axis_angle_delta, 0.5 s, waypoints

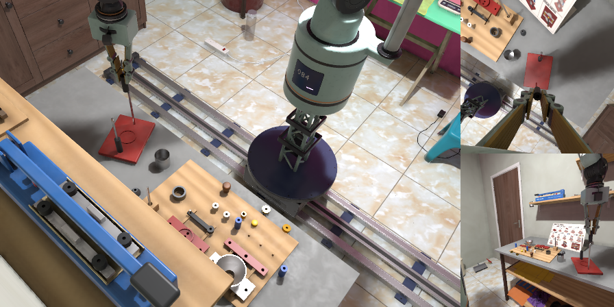R 687 -413 282, 0 0 -100, 44 -90 0, 19. Camera 1284 482 1262, -49 -34 -80, -65 76 7

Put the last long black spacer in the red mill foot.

position: -0.9 -0.1 -0.7; rotation: 0.04 0.99 0.14 0.1; gripper: 1.1
